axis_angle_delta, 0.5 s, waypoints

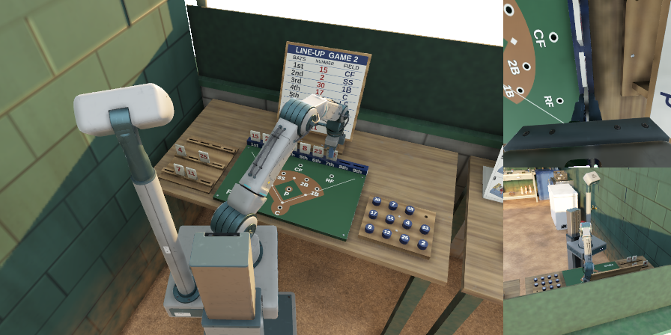R 569 -368 877, 0 0 -100, 93 -37 0, 5. Base. Camera -600 -130 1990, 70 7 -71, 4 -100 -5

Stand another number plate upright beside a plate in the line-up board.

position: 0.0 0.0 -0.2; rotation: 0.08 -1.00 -0.03 0.1; gripper: 3.2
base: 0.0 0.0 0.0
